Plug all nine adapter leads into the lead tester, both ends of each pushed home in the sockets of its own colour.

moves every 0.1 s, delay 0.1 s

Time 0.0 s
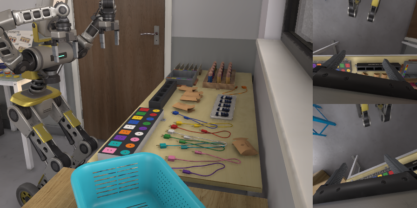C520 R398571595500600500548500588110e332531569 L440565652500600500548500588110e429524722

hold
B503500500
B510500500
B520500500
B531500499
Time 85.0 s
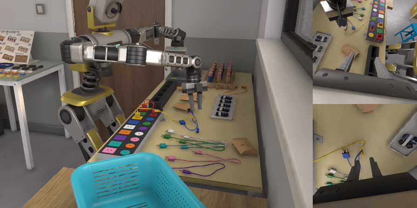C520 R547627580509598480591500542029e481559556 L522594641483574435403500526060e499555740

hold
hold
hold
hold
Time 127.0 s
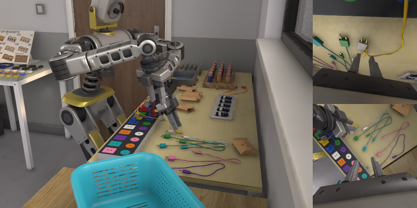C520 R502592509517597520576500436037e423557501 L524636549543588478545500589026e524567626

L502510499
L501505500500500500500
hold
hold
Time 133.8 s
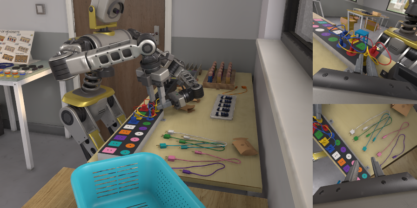C520 R502592509517597520576500436037e423557501 L500629593408529473472501596011e529600675

hold
hold
L500509501
L499504501
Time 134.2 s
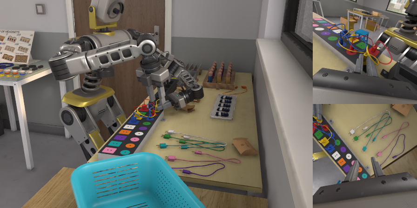C520 R502592509517597520576500436037e423558501 L500630593408529473472501596011e528600675

L499500501
L500497501
hold
hold
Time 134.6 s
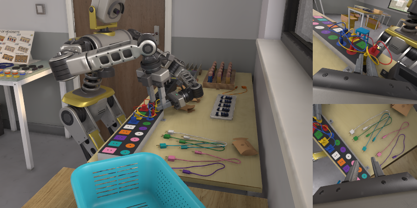C520 R502592509517597520576500436037e423558501 L500630593410533472471500596011e529600676

L500497500500501500511
L500498500
hold
hold
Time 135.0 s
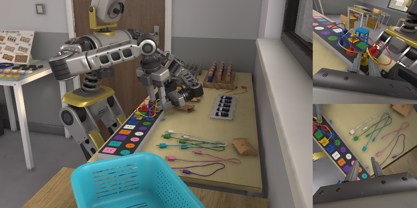C520 R502592509517597520576500436037e423557501 L500629593410533473471500596022e529599676

hold
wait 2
R504507506498505502500 L511496504
R508514513497511504500 L522490507500499499500
R514522521495517507500 L531477509501496497500
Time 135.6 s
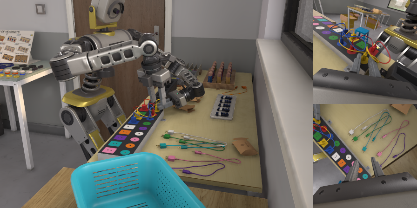C520 R503594511516597517573500432037e424558501 L503628594410533473471500596022e529599676

R517527527494521510500e529501506 L533466509503492494538
R519531532494525511500e536501509 L533461506505484490500
R519532534494528511500 L533465500506475487500
R518531535495529511500 L537476493507469488500e504473534
